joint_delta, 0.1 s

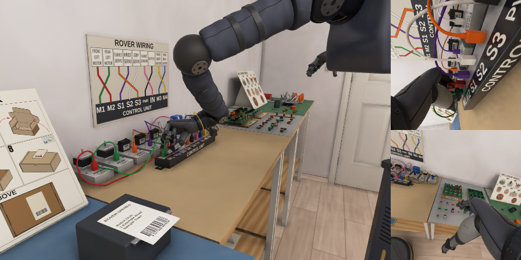R joints 86 82 -90 117 99 -46 14, 466 -276 289, -13 32 -94, 92 39 0, 96, tips 15 -12 123, 21 106 124, 4 106 125, -13 107 122, -28 104 102. L joints 30 62 -78 101 4 -103 85, 351 517 44, -38 65 -66, -76 -63 -18, 0, tips 13 -37 123, 16 -57 125, 7 -45 63, -10 -43 56, -22 -42 51. Torso joints 814. Base. Camera -440 760 335, 88 -39 -25, -40 -92 2

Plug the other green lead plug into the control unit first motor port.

R501497501501497498506500r500500500 L491489495484490500519500t510469485i507534481m499500500r500500500l500500500 B500500500
